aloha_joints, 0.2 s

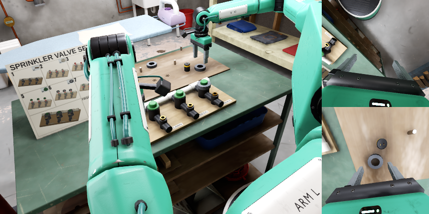R joints 85 76 -91 104 -93 83 -24, 525 -481 71, 1 0 -100, 78 -63 1, 74. L joints 103 59 -87 116 102 -100 58, 500 285 240, 0 0 -100, 0 100 0, 110. Torso joints 520. Base. Camera 255 620 629, 34 -72 -61, -93 -37 -8
[1.802, 1.031, -1.517, 2.017, 1.788, -1.744, 1.009, 1.00, 1.484, 1.331, -1.595, 1.811, -1.621, 1.456, -0.413, 0.67, 0.520, 0.000, 0.000, 0.000]

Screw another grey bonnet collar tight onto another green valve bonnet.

[1.802, 1.031, -1.517, 2.017, 1.789, -1.745, 1.008, 1.00, 1.489, 1.328, -1.617, 1.808, -1.623, 1.440, -0.411, 0.67, 0.519, 0.000, 0.000, 0.000]
